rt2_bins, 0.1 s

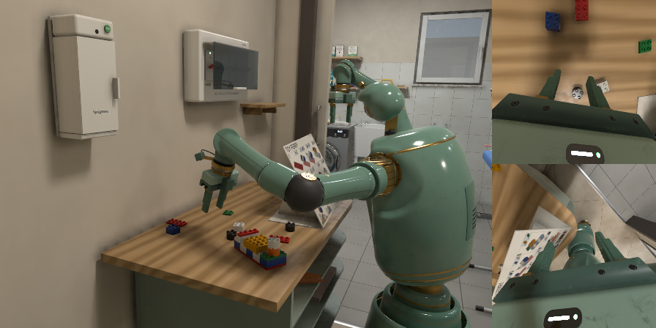R 431 -273 1143, 0 0 -100, -49 -87 0, 77. L 545 469 918, 30 -4 -95, -14 -99 0, 49. Base. Camera -151 1340 1276, 54 -82 -20, -83 -56 2

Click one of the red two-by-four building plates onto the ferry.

0 128 128 128 128 128 128 76 146 127 127 128 122 134 142 128 128 128
